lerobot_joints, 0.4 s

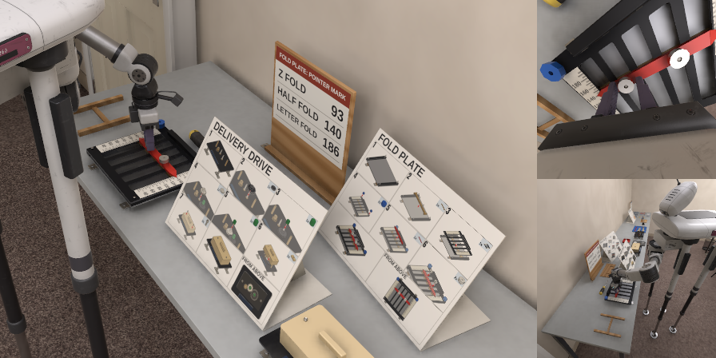R joints -65 107 117 134 96 58 154, 569 35 844, 0 -1 -100, -65 -76 1, 33. Torso joints 686. Base. Camera -598 -1050 1909, 69 41 -60, 53 -84 3
{"j1.pos": -65.0, "j2.pos": 107.2, "j3.pos": 117.3, "j4.pos": 133.9, "j5.pos": 95.6, "j6.pos": 58.4, "j7.pos": 154.2, "grip.pos": 30, "t1.pos": 686.2, "forward.pos": 0.0, "left.pos": 0.0, "turn_left.pos": 0.0}

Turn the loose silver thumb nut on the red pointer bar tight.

{"j1.pos": -65.5, "j2.pos": 106.2, "j3.pos": 116.9, "j4.pos": 134.0, "j5.pos": 96.3, "j6.pos": 59.3, "j7.pos": 135.8, "grip.pos": 30, "t1.pos": 686.6, "forward.pos": 0.0, "left.pos": -0.1, "turn_left.pos": 0.0}
